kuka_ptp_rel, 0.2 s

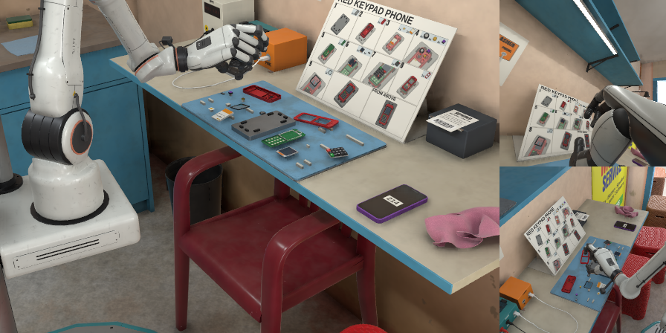R joints -41 12 134 -144 92 141, 624 184 152, 84 -10 -53, 45 -41 79, 29, tips 23 32 155, 23 102 156, 9 62 106, -14 57 93, -30 55 85. Torso joints 449. Base. Camera -131 -1332 791, 37 79 -49, 90 -44 -2

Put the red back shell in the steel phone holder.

PTP_REL {A1 1.40, A2 -1.86, A3 -0.71, A4 2.91, A5 -10.48, A6 -2.88}
GRIP(29.1)
